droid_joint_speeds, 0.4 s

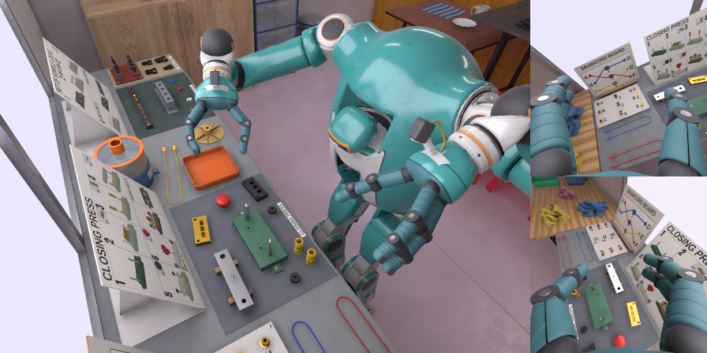R joints 61 42 -17 115 75 -75 87, 493 -30 343, 40 75 -52, 90 -41 10, 77, tips 0 -52 145, 12 42 146, -12 42 146. L joints 30 88 25 136 -102 81 -66, 424 314 436, 86 -13 -50, -32 -89 -33, 126, tips 0 75 145, 12 -74 147, -12 -74 147. Torso joints 480. Base. Camera 672 495 809, -34 -61 -71, -87 49 -1

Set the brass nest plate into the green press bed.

[0.09, 0.03, -0.37, -0.35, 0.01, -0.30, -0.29, 0.52, 0.000, 0.014, 0.000, 0.000, -0.003, 0.000, 0.000, -0.003, 0.000, 0.00, 0.00, 0.00, 0.00, 0.00, 0.00, 0.00, 0.00, 0.000, 0.000, 0.000, 0.000, 0.000, 0.000, 0.000, 0.000, 0.000, 0.000, 0.000, 0.000, 0.000]
